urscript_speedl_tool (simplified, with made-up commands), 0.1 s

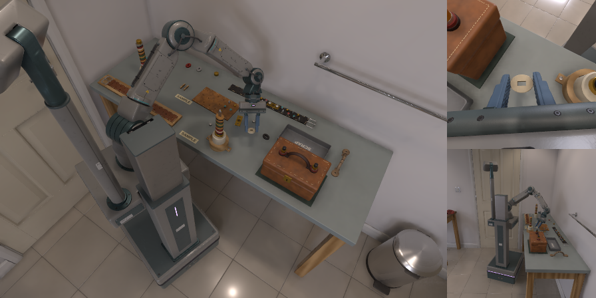R 155 991 789, 3 78 -62, -100 1 -3, 34. Base. Camera 1118, 3 82 57, 100 -3 0

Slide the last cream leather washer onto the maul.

speedl(in_tool([0.135, 0.140, -0.140, -0.30, 0.03, 0.39]), a=5)
rq_move(199)
set_base([0.000, 0.000, 0.00])
